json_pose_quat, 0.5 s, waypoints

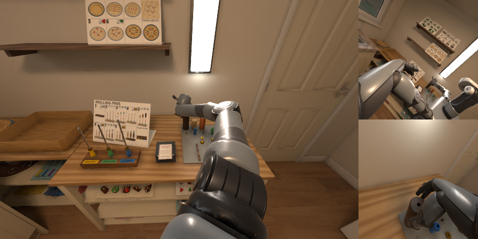R 437 -838 145, 32 -11 -94, -35 -94 -1, 66, tips 17 6 124, 27 88 125, 6 88 125, -13 40 66. L 169 294 632, -27 -93 -24, -96 28 -1, 96, tips 17 13 122, 29 -106 123, 6 -107 125, -18 -107 121. Base. Head -62 34. Camera 92 -78 662, 39 -73 -56, -88 -47 0
{"right": {"position": [0.437, -0.838, 0.145], "rotation": [0.026, 0.969, -0.177, 0.170], "gripper": 0.066, "thumb": [0.017, 0.006, 0.124], "index": [0.027, 0.088, 0.125], "middle": [0.006, 0.088, 0.125], "ring": [-0.013, 0.040, 0.066]}, "left": {"position": [0.169, 0.294, 0.632], "rotation": [0.491, 0.471, -0.631, 0.372], "gripper": 0.096, "thumb": [0.017, 0.013, 0.122], "index": [0.029, -0.106, 0.123], "middle": [0.006, -0.107, 0.125], "ring": [-0.018, -0.107, 0.121]}, "base": [0.000, 0.000, 0.000], "head": [-1.082, 0.593]}

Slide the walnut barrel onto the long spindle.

{"right": {"gripper": 0.039, "thumb": [0.017, 0.019, 0.124], "index": [0.026, 0.074, 0.125], "middle": [0.006, 0.076, 0.125], "ring": [-0.013, 0.041, 0.066]}, "head": [-1.080, 0.594]}
